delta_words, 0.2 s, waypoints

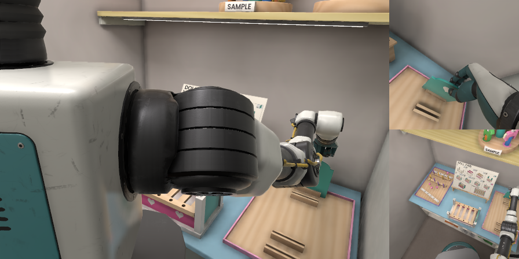R 468 460 785, 0 100 0, 56 0 83, 1, tips 15 38 124, 24 54 126, 6 54 125, -9 40 59, -21 39 53. Base. Camera 601, 1 40 92, 100 -3 0

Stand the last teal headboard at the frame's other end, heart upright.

R up 2 close 1t501512496i499494498m500493497r499501498l500500499 B500500500
